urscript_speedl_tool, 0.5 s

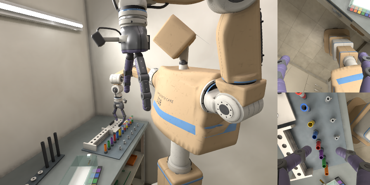R -148 467 995, 2 100 -2, 79 -3 -61, 46, tips 0 -31 146, 0 31 147. L -11 92 336, 0 100 0, -33 0 94, 126, tips 0 75 146, 0 -74 147. Base. Camera 646, 0 25 97, 100 1 0

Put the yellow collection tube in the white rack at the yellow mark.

speedl(in_tool([0.067, -0.081, 0.090, 0.01, -0.01, -0.10]), a=5) # right
rq_move(162) # right
set_thumb([0.000, 0.000, 0.000]) # right
set_index([0.000, 0.000, 0.000]) # right
speedl(in_tool([0.000, 0.000, 0.000, 0.00, 0.00, 0.00]), a=5) # left
rq_move(0) # left
set_thumb([0.000, 0.000, 0.000]) # left
set_index([0.000, 0.000, 0.000]) # left
set_base([0.000, 0.000, 0.000])
